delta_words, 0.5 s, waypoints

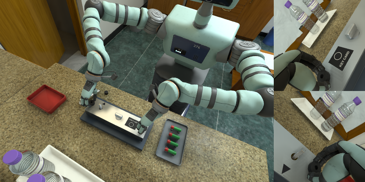R -162 563 363, 0 100 2, -52 2 -85, 21, tips 14 22 104, 20 56 106, 5 56 105. L 76 563 252, 0 100 1, 68 0 74, 22, tips 12 -23 104, 20 -58 105, 5 -57 105. Base. Camera 646, 6 79 61, 100 -8 0

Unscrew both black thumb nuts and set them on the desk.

R left 1 away 1 ccw 57 close 2t500501500i500500500m500501500 L left 1 up 2 ccw 57 close 2t500500500i500500500m500501500 B500500500
